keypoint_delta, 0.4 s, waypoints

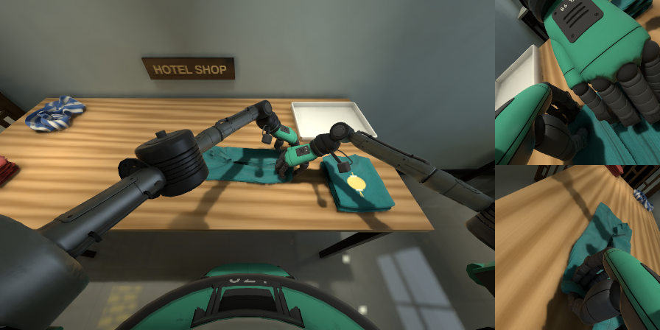R 155 508 334, -5 100 0, -100 -5 -1, 16, tips 16 39 120, 21 68 124, 4 72 124, -13 72 122, -28 74 109. L 149 507 436, 4 100 1, -100 4 0, 17, tips 16 -36 121, 21 -66 124, 4 -71 124, -13 -72 122, -28 -74 109. Base. Head 0 48. Camera 1323, 0 80 60, 100 0 0

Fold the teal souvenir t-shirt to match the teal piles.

R498505499491499500511500501t500501501i500492498m500493499r500491500l500490500 L497504502514499498490500498t500496500i500506499m500506499r500510500l500509500 B500500500
